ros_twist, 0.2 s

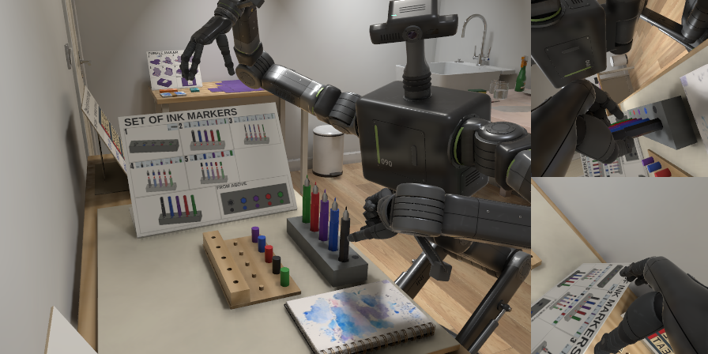R 449 -338 373, 0 0 -100, 100 0 0, 96, tips 15 -12 123, 21 106 124, 4 106 125, -13 107 122, -28 104 102. L 420 160 122, 19 -79 -59, 97 23 0, 16, tips 15 -25 124, 16 -69 126, 6 -43 74, -10 -40 66, -21 -39 60. Base. Camera 1026 709 536, -54 -77 -35, -81 58 -2

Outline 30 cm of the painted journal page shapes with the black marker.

right_twist: {linear: {x: 0.000, y: 0.000, z: 0.000}, angular: {x: 0.00, y: 0.00, z: 0.00}}
right_gripper: {position: 0.096}
right_thumb: {thumb_x: 0.000, thumb_y: 0.000, thumb_z: 0.000}
right_index: {index_x: 0.000, index_y: 0.000, index_z: 0.000}
right_middle: {middle_x: 0.000, middle_y: 0.000, middle_z: 0.000}
right_ring: {ring_x: 0.000, ring_y: 0.000, ring_z: 0.000}
right_little: {little_x: 0.000, little_y: 0.000, little_z: 0.000}
left_twist: {linear: {x: -0.006, y: 0.013, z: -0.035}, angular: {x: -0.65, y: -0.14, z: -0.01}}
left_gripper: {position: 0.017}
left_thumb: {thumb_x: 0.000, thumb_y: 0.000, thumb_z: 0.000}
left_index: {index_x: 0.000, index_y: 0.000, index_z: 0.000}
left_middle: {middle_x: 0.000, middle_y: 0.000, middle_z: 0.000}
left_ring: {ring_x: 0.000, ring_y: 0.000, ring_z: 0.000}
left_little: {little_x: 0.000, little_y: 0.000, little_z: 0.000}
cmd_vel: {linear: {x: 0.000, y: 0.000}, angular: {z: 0.00}}
